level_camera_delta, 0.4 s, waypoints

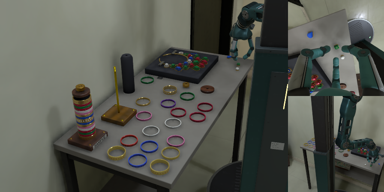R 414 690 1565, 0 100 0, 25 0 -97, 36, tips 0 -26 152, 23 13 152, -22 13 152. Base. Camera 739, -2 49 87, 100 5 0

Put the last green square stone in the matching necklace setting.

R500504499501501500498t500502500i498499500m502499500 B500500500
